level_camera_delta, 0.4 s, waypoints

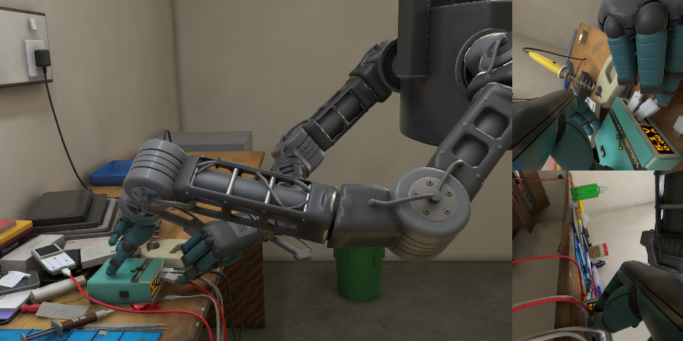R -126 345 789, -79 61 1, -33 -42 -85, 0, tips 15 40 125, 17 51 125, 6 44 65, -10 43 58. L -230 316 806, -57 82 8, -6 5 -100, 55, tips 14 -12 124, 21 -82 125, 4 -82 125, -12 -82 122. Camera 1133, -1 22 98, 100 3 0

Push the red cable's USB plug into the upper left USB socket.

R503502501500500500500t500511497i501490496m500500500r500500500 L511537501494501495485t507496500i510505502m500500500r500500500
